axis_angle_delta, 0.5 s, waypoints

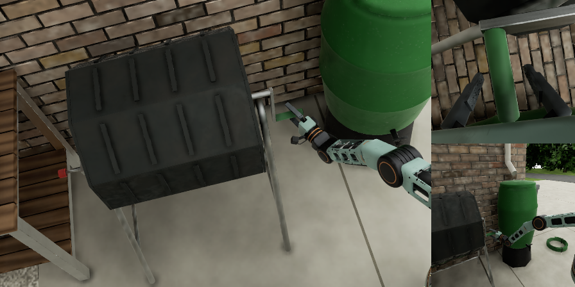R 860 -291 637, 95 -29 9, -7 7 99, 68. Camera 285 617 2355, 37 -33 -87, -82 -55 -15

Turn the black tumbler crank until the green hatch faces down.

position: -9.4 2.9 -0.8; rotation: 0.75 0.66 -0.02 0.6; gripper: 8.0
